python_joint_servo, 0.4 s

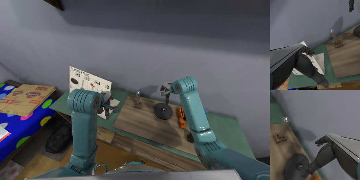R joints 24 13 -13 114 9 -95 17, 496 -211 196, 0 0 -100, 100 0 0, 96, tips 15 -12 123, 21 106 124, 4 106 125. L joints 16 -6 -21 136 -16 -114 11, 390 125 243, 0 0 -100, -100 0 0, 96, tips 15 12 123, 21 -106 124, 4 -106 125. Torso joints 400. Base. Camera 120 -3 657, 69 -2 -73, -3 -100 0
right.servo_j([0.421, 0.226, -0.220, 1.985, 0.149, -1.651, 0.289])
right.gripper.move(0.096)
right.move_thumb(0.015, -0.012, 0.123)
right.move_index(0.021, 0.106, 0.124)
right.move_middle(0.004, 0.106, 0.125)
left.servo_j([0.271, -0.110, -0.371, 2.378, -0.271, -1.985, 0.188])
left.gripper.move(0.096)
left.move_thumb(0.015, 0.012, 0.123)
left.move_index(0.021, -0.106, 0.124)
left.move_middle(0.004, -0.106, 0.125)
torso.move(0.400)
base.move(0.000, 0.000, 0.000)

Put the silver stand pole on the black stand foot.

right.servo_j([0.436, 0.223, -0.214, 2.010, 0.150, -1.681, 0.287])
left.servo_j([0.284, -0.138, -0.365, 2.395, -0.298, -2.010, 0.155])
torso.move(0.384)
